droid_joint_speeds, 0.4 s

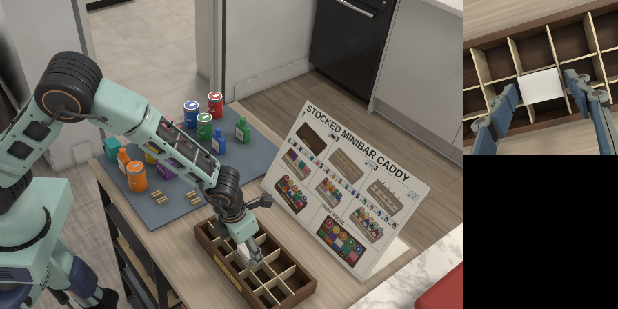R joints 11 34 12 106 8 28 -46, 574 29 961, 22 17 -96, 60 -80 0, 69. Torso joints 418. Base. Camera 541 -671 1909, -1 74 -67, 100 4 2

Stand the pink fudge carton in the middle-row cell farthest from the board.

[-0.21, -0.34, -0.14, -0.01, 0.05, 0.32, 0.21, 0.50, 0.001, 0.000, 0.000, 0.000]
